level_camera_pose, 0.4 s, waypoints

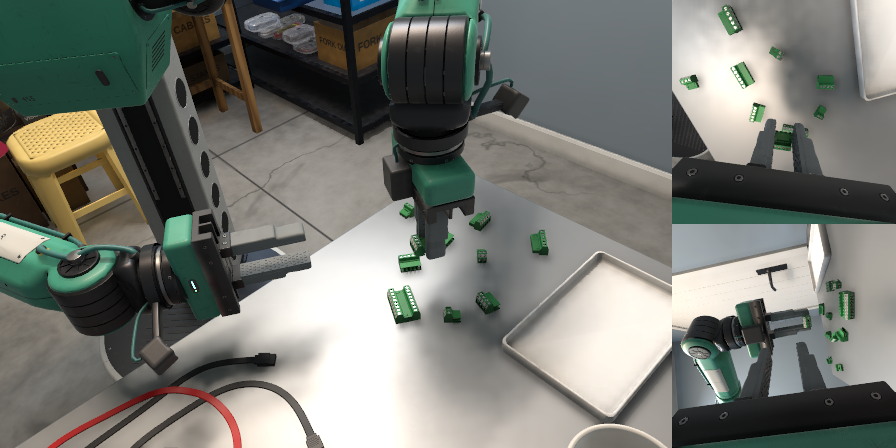R -84 360 393, 98 -1 17, 1 100 1, 29. L 59 397 428, 0 100 1, 22 0 -98, 19. Camera 473, -8 64 76, 99 12 0
R479590348598499517501600501029 L515599357500600501522500402019

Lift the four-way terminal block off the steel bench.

L495590351500600501515501401000
